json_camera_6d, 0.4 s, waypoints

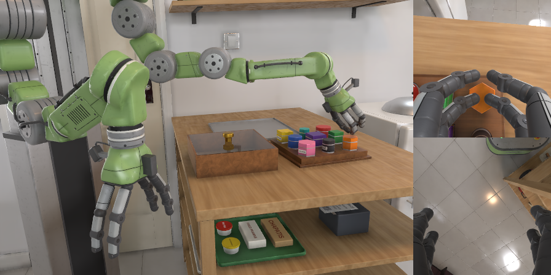R -124 154 582, 4 96 27, 49 -25 83, 126, tips 18 -74 147, 18 74 147, -18 74 147, -18 -74 147. L 481 -34 1078, 60 73 34, 22 25 -94, 8, tips 18 13 144, 18 -11 144, -18 -10 144, -18 11 144. Base. Camera 1226, -4 -96 -27
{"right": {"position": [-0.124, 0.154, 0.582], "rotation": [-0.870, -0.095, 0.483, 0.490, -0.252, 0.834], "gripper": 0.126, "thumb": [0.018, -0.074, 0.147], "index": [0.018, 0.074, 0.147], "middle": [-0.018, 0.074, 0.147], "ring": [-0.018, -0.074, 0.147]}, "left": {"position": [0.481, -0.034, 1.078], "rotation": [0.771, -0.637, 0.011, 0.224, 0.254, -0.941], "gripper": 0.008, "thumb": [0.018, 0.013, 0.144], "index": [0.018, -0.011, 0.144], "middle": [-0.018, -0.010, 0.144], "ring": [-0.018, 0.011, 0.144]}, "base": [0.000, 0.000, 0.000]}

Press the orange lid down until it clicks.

{"right": {"position": [-0.124, 0.154, 0.583], "rotation": [-0.866, -0.098, 0.491, 0.498, -0.255, 0.829], "gripper": 0.126, "thumb": [0.018, -0.074, 0.147], "index": [0.018, 0.074, 0.147], "middle": [-0.018, 0.074, 0.147], "ring": [-0.018, -0.074, 0.147]}, "left": {"position": [0.482, -0.028, 1.079], "rotation": [0.769, -0.640, 0.015, 0.229, 0.253, -0.940], "gripper": 0.019, "thumb": [0.018, 0.018, 0.146], "index": [0.018, -0.018, 0.146], "middle": [-0.018, -0.018, 0.146], "ring": [-0.018, 0.018, 0.146]}, "base": [0.000, 0.000, 0.001]}
